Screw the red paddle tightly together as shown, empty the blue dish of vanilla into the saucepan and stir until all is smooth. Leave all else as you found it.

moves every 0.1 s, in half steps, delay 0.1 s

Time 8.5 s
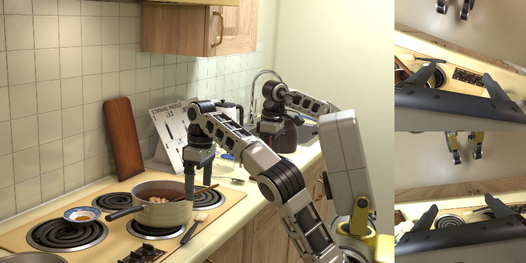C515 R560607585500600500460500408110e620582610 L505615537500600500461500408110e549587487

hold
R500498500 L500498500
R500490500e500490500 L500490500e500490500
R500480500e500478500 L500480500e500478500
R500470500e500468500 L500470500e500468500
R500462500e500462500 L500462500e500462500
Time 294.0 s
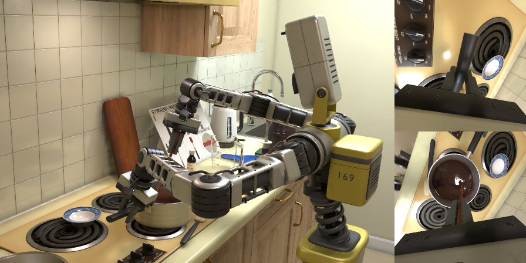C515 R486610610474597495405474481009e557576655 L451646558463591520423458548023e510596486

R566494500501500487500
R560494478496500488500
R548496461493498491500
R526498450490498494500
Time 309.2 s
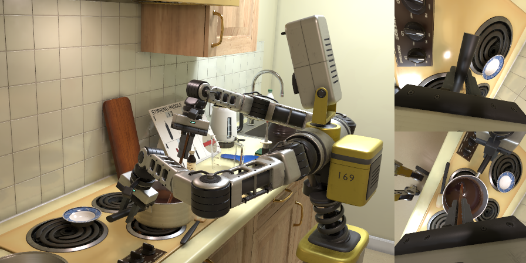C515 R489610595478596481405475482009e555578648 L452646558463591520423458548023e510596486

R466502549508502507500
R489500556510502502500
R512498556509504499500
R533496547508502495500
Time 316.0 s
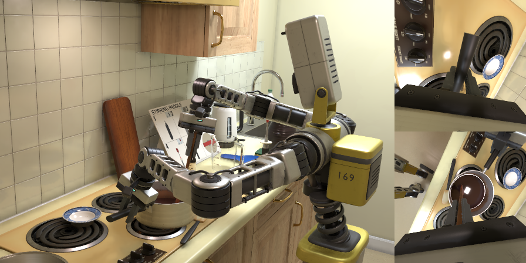C515 R498609598483597482404480482009e557578656 L452646558463591520423458549023e510596486

hold
R516498502500498494500
R533496509500498489500
R536498518502500488500
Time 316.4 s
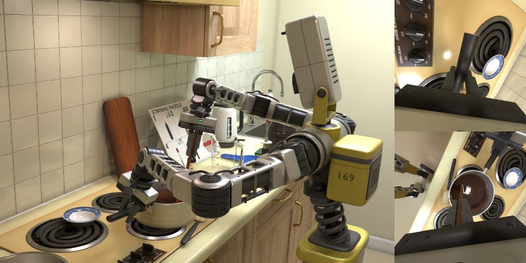C515 R501608598485597482404481481009e558578657 L452646558463591520423458549023e510596486

R532500528508502486500
R523504535512502485500
R513506539516502487500
R495508539516502493500
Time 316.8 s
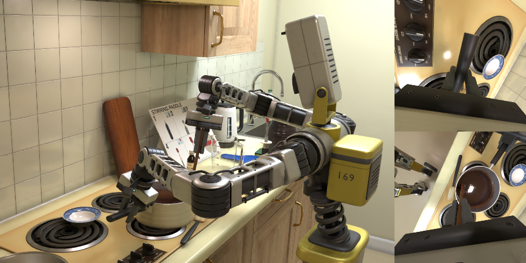C515 R505607604488598485403485481009e560577661 L452646558463591520423458549023e510596486

R483506538513502499500
R475506535512502502500
R469506531512502507500
R463506524511502511500
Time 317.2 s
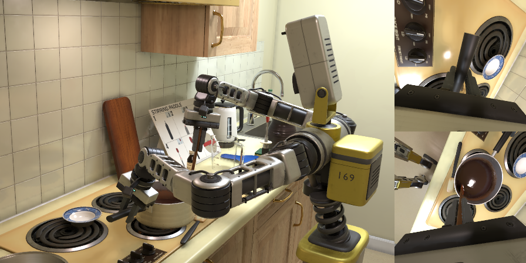C515 R502608611488599492403486481009e560576661 L452646558463591520423458549023e510596486

R459508518508502512500
R456508509504502512500
R457506496499500513500
R457506483497498514500
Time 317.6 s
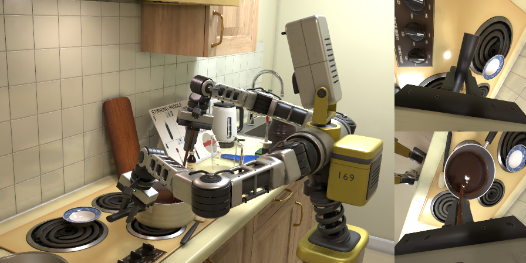C515 R494609614481598496404480481009e559576659 L452646558463591520423458549023e510596486

R462506470491498512500
R473504459488498508500
R483502450487498506500
R499498448487496501500
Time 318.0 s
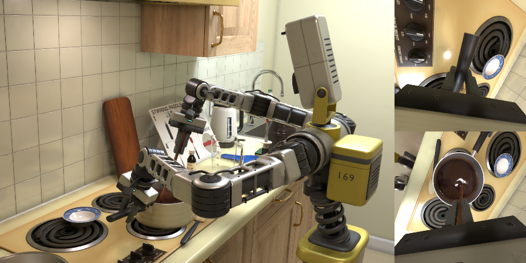C515 R487610607474596489406472482009e557578654 L452646558463591520423458549023e510596486

R514496452486496497500
R532496463488496491500
R544494474492498488500
R548494497499500487500
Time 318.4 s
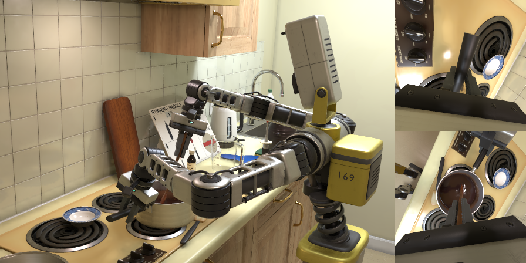C515 R492610597478595480405474481009e556579654 L452646558463591520423458549023e510596486

R547494516505500487500
R534496535509500488500e509498521
R519498544511502494500e506498517
R498502549515502500500
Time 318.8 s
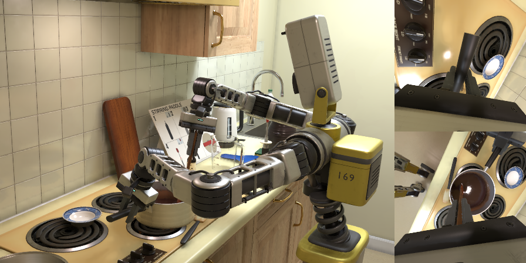C515 R500608601485597483404482481009e558578659 L452646558463591520423458549023e510596486

R482506547516504502500
R461510534514504508500
R448512518510502513500
R446512494502500516500
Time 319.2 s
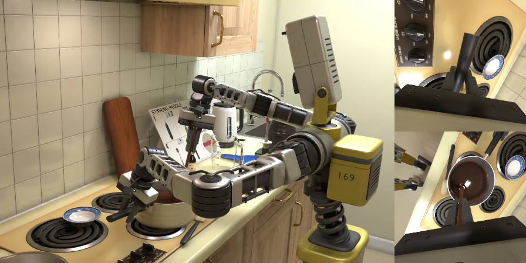C515 R496609609482598490404480481009e558577658 L452646558463591519423458549023e510596486

R450512474494500515500
R467510459489498511500
R485508449485496505500
R513500451486496499500
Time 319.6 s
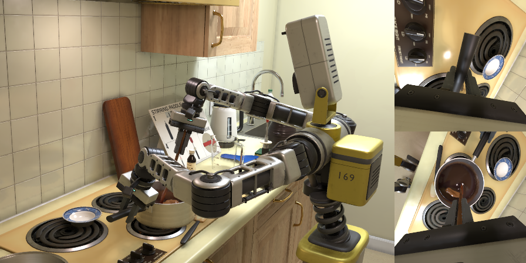C515 R488610603475596486406472481009e556579653 L452646558463591520423458549023e510596486

R532496461488496493500
R545494479494498489500
R550494494499498487500
R544494513505500487500
